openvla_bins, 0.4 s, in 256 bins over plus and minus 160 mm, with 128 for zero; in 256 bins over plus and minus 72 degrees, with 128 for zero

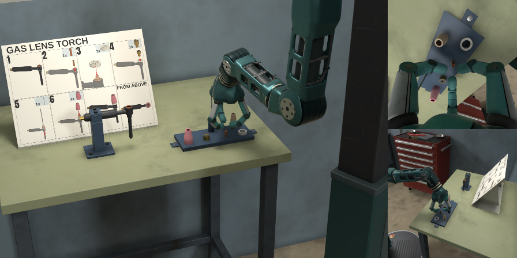R 92 -8 1877, -2 87 49, 29 47 -83, 22, tips 0 -20 136, 16 9 137, -16 9 137. Base. Camera 1771, -2 -89 -46

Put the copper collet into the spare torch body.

128 129 128 128 128 128 37 128 128 128 128 128 128 128 128 128 128 128 128
